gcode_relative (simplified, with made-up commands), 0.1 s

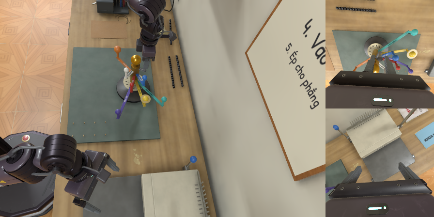R 595 -126 281, 48 -5 -88, -10 -99 0, 110. L 578 400 230, 0 0 -100, 30 -95 0, 28. Base. Camera 672 -252 984, 3 52 -85, 96 22 16

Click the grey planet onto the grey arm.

T1 G91 G1 X0.3 Y0.1 Z-0.2
T2 G91 G1 X0.2 Y0.2 Z6.0
